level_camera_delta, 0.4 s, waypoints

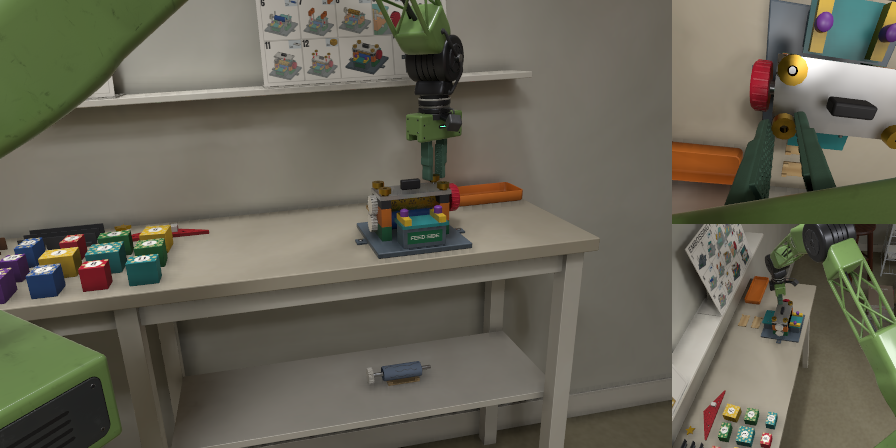R 191 269 1068, 0 100 0, -85 0 -53, 23. Base. Camera 382, -2 32 95, 100 5 0

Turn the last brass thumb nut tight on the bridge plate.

R499500501500576500477 B500500500
